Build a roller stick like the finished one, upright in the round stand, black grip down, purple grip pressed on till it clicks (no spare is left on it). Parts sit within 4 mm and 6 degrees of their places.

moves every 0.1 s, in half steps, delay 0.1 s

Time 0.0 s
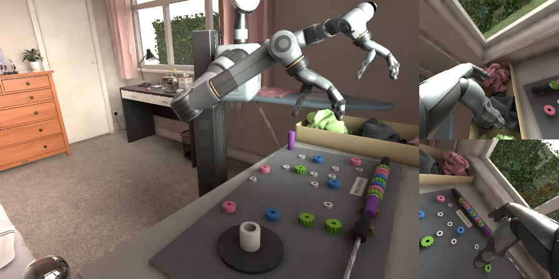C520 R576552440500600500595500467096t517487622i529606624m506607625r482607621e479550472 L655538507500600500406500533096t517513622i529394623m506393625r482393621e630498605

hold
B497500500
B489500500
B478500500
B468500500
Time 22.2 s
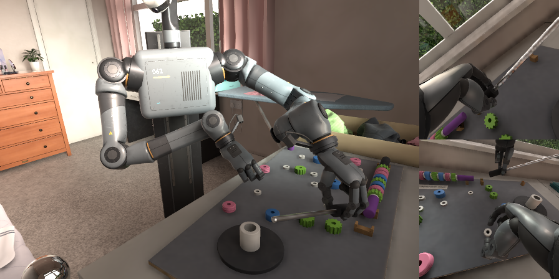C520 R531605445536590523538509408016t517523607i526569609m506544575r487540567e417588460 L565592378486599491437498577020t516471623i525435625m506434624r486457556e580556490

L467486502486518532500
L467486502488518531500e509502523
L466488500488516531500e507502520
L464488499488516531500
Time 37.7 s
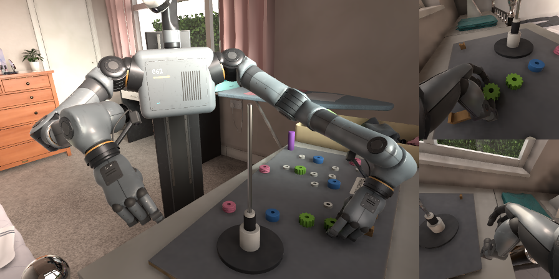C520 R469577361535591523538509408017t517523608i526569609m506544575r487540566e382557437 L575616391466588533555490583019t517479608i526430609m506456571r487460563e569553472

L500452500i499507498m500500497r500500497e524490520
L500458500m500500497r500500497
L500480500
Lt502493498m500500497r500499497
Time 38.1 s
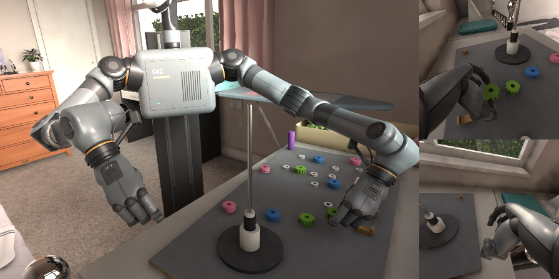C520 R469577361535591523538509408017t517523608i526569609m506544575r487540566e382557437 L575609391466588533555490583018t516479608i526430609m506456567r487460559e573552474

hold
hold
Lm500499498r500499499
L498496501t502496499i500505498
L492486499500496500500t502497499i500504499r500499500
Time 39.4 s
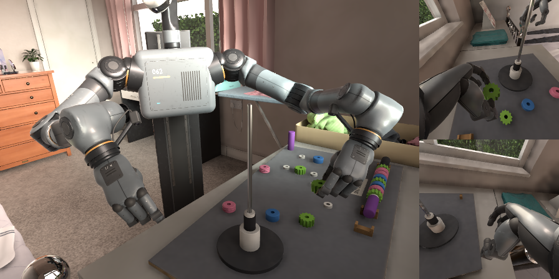C520 R469577361535591523538509408017t517523608i526569609m506544575r487540566e382557437 L560581386461589524536491593019t517479608i526430609m506455565r487458558e580550484

L452410485501482502500t501493498i499508497e509472496
L453410487500480503500r500499499
L453412487498480501500
L453412487500480500500
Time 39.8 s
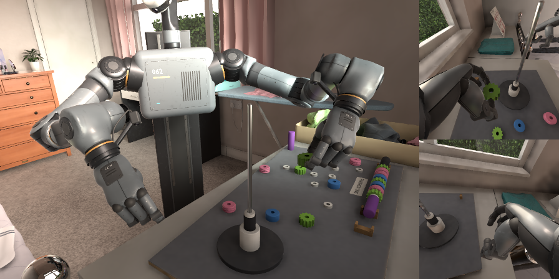C520 R469577361535591523538509408017t517523608i526569609m506544575r487540566e382557437 L549561383457588518522491597019t517478608i526430609m506455564r486457557e582545483

L453412487500480500500
L452410485500480500500
L453412487500482500500
L453414487498482501500
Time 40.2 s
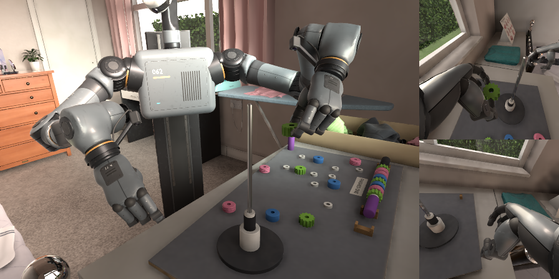C520 R469577361535591523538509408017t517523608i526569609m506544575r487540566e382557437 L539541380455589512507491599019t517478608i526430609m506455564r486457557e580537476

L457422489498482501500
L467440492500488500500
L481462494500492500500
L490482497t501494498i499507497m500500499
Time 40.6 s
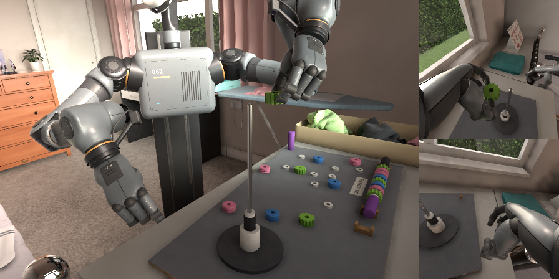C520 R469577361535591523538509408017t517523608i526569609m506544575r487540566e382557437 L530526377454589506496491600019t517478608i526430609m506455564r486457557e578531471

Lt501497499i499505498
Li499504499m500500501r500501501
Lm500500502r500501502
Lm500500503
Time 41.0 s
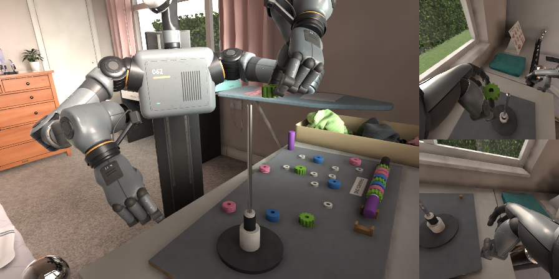C520 R469577361535591523538509408017t517523608i526569609m506544575r487540566e382557437 L530525377454588506495491599019t517478608i526430609m506455564r487458557e577531471

hold
hold
L481500504
L461500508501500502500
L455502510
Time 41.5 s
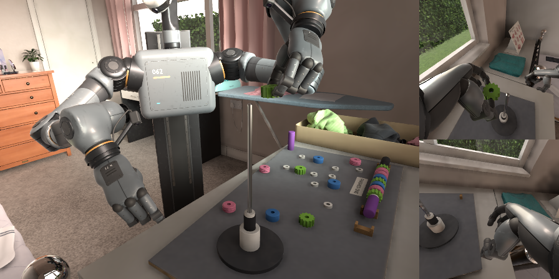C520 R469577361535591523538509408017t517523608i526569609m506544575r487540566e382557437 L527525378453588506495491599019t517478608i526430610m506455566r487458558e577532470

L460506509i499505498m500500499
L474510504501500502500
L487512502t501496499r500500499
L496514501m500500499
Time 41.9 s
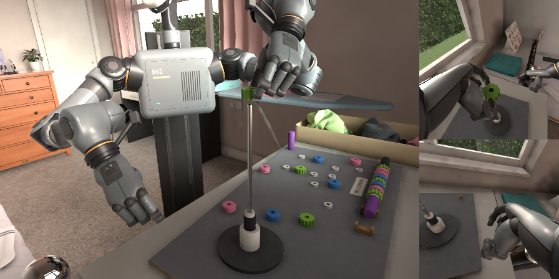C520 R469577361535591523538509408017t517523608i526569609m506544575r487540566e382557437 L519527379453588507495490599019t517478608i526430609m506455565r487458558e576533469

L498514501
L500516500
L500524500
L500542500
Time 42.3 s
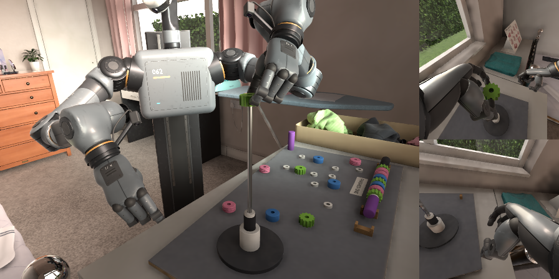C520 R469577361535591523538509408017t517523608i526569609m506544575r487540566e382557437 L519530379452588507495490599019t517478608i526430609m506455565r487458558e576535470

L501562502
L501584502e510536527
L500602500
L500610500
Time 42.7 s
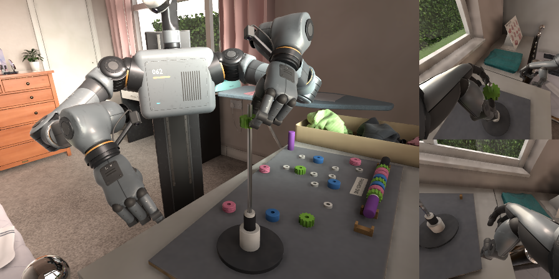C520 R469577361535591523538509408017t517523608i526569609m506544575r487540566e382557437 L519546379453588507495490599019t517478608i526430609m506455565r487458558e578543475

L498608501
L498608501
L501608502
L501610502
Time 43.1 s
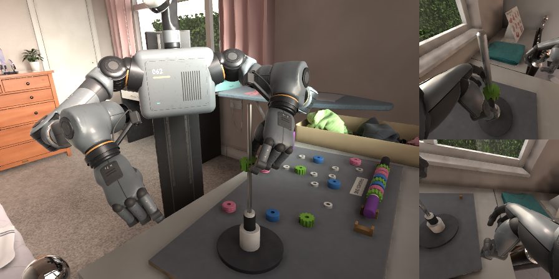C520 R469577361535591523538509408017t517523608i526569609m506544575r487540566e382557437 L519570379452588507495490599019t517478608i526430609m506455565r487458558e577554481

L501604502
L500576500
L500542500t501497499i500504498
L498520501t500499500i500501500
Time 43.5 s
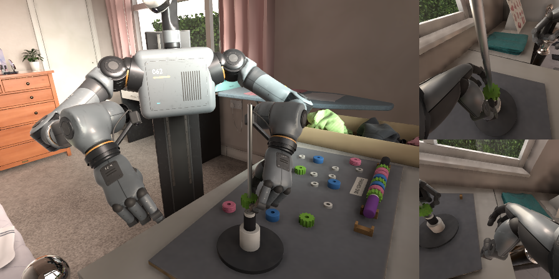C520 R469577361535591523538509408017t517523608i526569609m506544575r487540566e382557437 L519589379452587507495490599019t517478608i526430609m506455565r487458558e575560484

L500504503499498498500t500501500i500499500
L501498502499496498500t500502500i500499500
L503498500500496500500t500503500i500498500
L516498498t500503500i500498500
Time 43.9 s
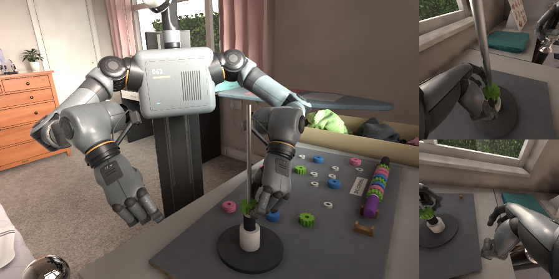C520 R469577361535591523538509408017t517523608i526569609m506544575r487540566e382557437 L519591379453588505493490599021t517480608i526429610m506455565r487458558e575561485

L536498499t500496500i500502500m500501510r500502509
L563500509500498500500t501496499i500504499
L584504524500494500500t501493499i500506498m500500506r500501505e533482543
L589512545499490498500t500498500i500501500m500500503r500500503
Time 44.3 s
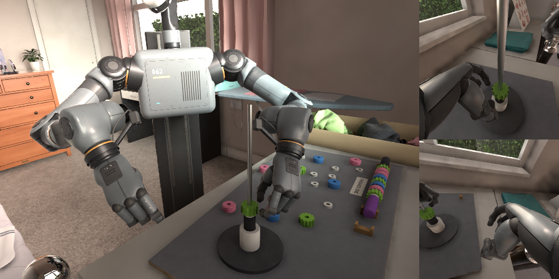C520 R469577361536591523538509408017t517523608i526569609m506544575r487540566e382557437 L529591380452588505492490599018t517478608i526431609m506457573r487460565e579558491

L583520564500486497500t500499500i500502500m500500501r500500501
L577524570500486497500t499502500i500499501m500500502r500500502
L576524571500486497500t500501500i500499500
L576524571500486497500
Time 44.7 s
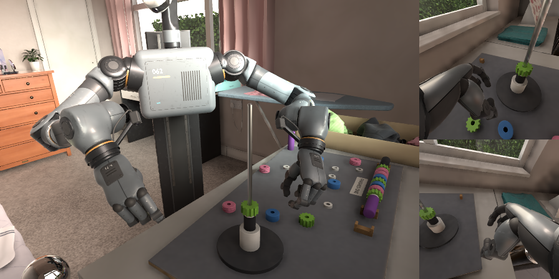C520 R469577361535591523538509408017t517523608i526569609m506544575r487540566e382557437 L550596396454589499480491598016t517477607i526432609m506456575r487460567e586555510

L577524573502486496500
L577524573502486496500
L576524571500486497500
L574524568500486497500
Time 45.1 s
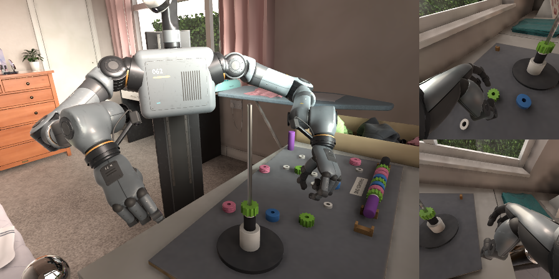C520 R469577361535591523538509408017t517523608i526569609m506544575r487540566e382557437 L567602412457590494469491595017t517477608i526431609m506456575r487460567e589548528

L568522564500486497500
L552516549500490497500
L533510533502494499500e502474526
L516506516
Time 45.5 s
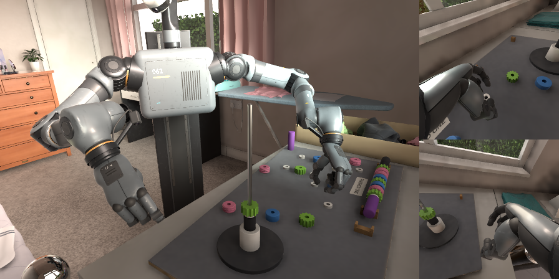C520 R469577361535591523538509408017t517523608i526569609m506544575r487540566e382557437 L578605422458590491462492592017t517477608i526431609m506456575r487460567e589542538

hold
hold
hold
hold
L503510493
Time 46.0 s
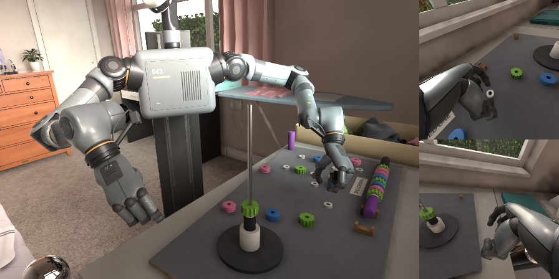C520 R469577361535591523538509408017t517523608i526569609m506544575r487540566e382557437 L580606423459591491461491592017t517477608i526431609m506456575r487460567e590541539

L506524484
L510542476
L513552473
L509544481
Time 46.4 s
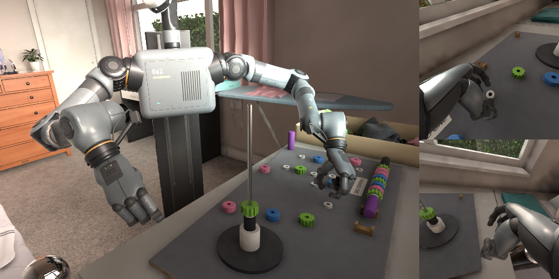C520 R469577361535591523538509408017t517523608i526569609m506544575r487540566e382557437 L581612419458590491461491592017t518477608i526431609m506456575r487460567e589548533

L503532490t500497500i500503500
L500516497499498498500t500495500i500505500
L498504501499496498500
Li500505500
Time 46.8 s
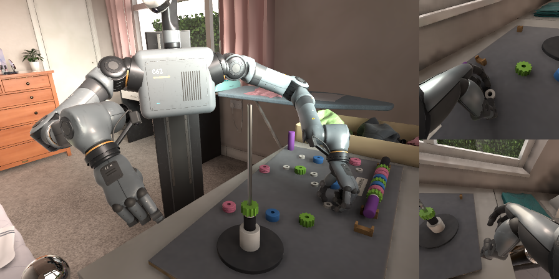C520 R469577361535591523538509408017t517523608i526569609m506544575r487540566e382557437 L582618417459591491460491591012t518474608i526434609m506456575r487460567e587552532

L501500502500496500500t500498500i500505500
Lt499500500i500503500
L500500500500496500500t500500499i500502499m500500499r500500499
Lt500498498i500502498m500500497r500500497
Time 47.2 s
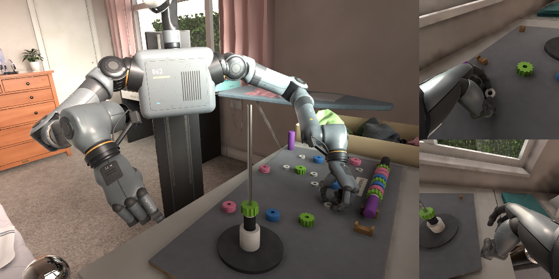C520 R469577361535591523538509408017t517523608i526569609m506544575r487540566e382557437 L582618417459591489458492590009t517473608i525437609m506456575r487460567e587552533

L498500501500498500500
L498500501500496500500t501496499i500504499m500500497r500500497
L500498500i500505499m500500497r500500497
L500490500t501496499m500500497r500500497
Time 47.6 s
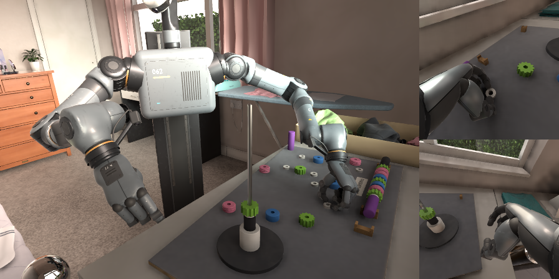C520 R469577361535591523538509408017t517523608i526569609m506544575r487540566e382557437 L582618417459591488455492589008t517472607i525438609m506456572r487460564e587553533

L500478500t501495498i500506497m500500497r500500497
L500462500t501494498i500507497m500500497r500500497
L500452500t501493497i499508496m500500497
L498468501
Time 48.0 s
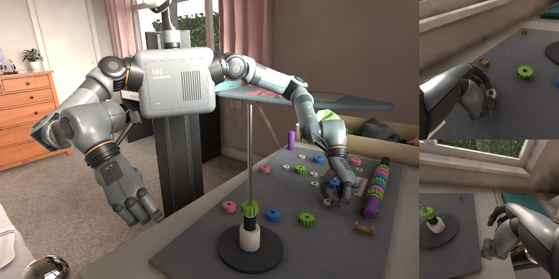C520 R469577361535591523538509408017t517523608i526569609m506544575r487540566e382557437 L582612417460591488455492589008t517472608i525438609m506456568r487460560e588549534

Lm500500497r500499498
hold
hold
Lm500499498r500499499
